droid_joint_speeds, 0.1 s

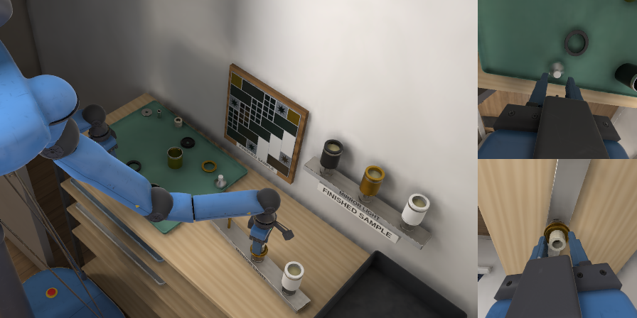R joints 40 33 62 0 -95 -147, 499 -571 96, 0 0 -100, 96 28 0, 43. L joints -30 -4 113 -4 -101 28, 394 55 93, 15 0 -99, -1 -100 0, 38. Torso joints 808. Base. Camera -368 -1126 1573, 54 42 -73, 68 -73 8

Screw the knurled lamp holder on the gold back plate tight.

[-0.02, -0.01, 0.04, -0.04, -0.01, -0.04, 0.54, 0.00, 0.00, 0.00, 0.00, 0.00, 0.00, 0.60, 0.000, 0.000, 0.000, 0.00]
